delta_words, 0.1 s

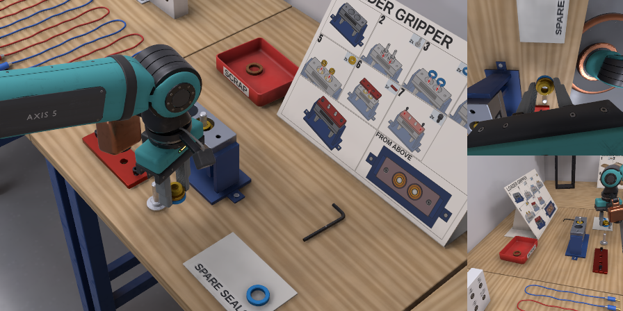R -97 873 813, 0 100 -1, -59 -1 -81, 33. Camera 956, 0 70 72, 100 0 0

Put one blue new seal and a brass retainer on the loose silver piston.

R left 33 down 4 away 38 tipaway 1 close 5
